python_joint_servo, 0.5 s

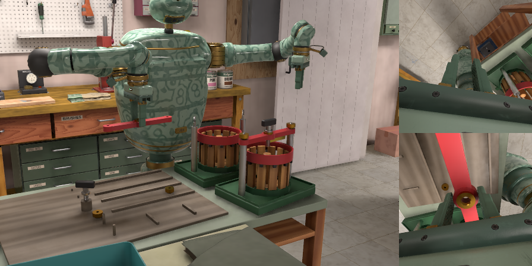R joints 114 78 -97 136 -119 115 115, 334 -311 236, -1 0 -100, -100 7 1, 42. L joints 99 70 -72 107 151 -141 -63, 433 379 302, -1 0 -100, 41 -91 0, 24. Torso joints 321. Base. Camera 1511 -1031 570, -74 62 -26, 64 77 1
right.servo_j([1.989, 1.353, -1.702, 2.377, -2.081, 2.004, 2.002])
right.gripper.move(0.042)
left.servo_j([1.734, 1.215, -1.250, 1.862, 2.638, -2.454, -1.106])
left.gripper.move(0.024)
torso.move(0.321)
base.move(0.000, 0.000, 0.000)

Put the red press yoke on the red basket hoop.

right.servo_j([2.022, 0.822, -1.568, 2.244, -1.902, 1.977, 2.443])
right.gripper.move(0.032)
left.servo_j([1.743, 1.217, -1.252, 1.862, 2.648, -2.460, -1.101])
torso.move(0.319)
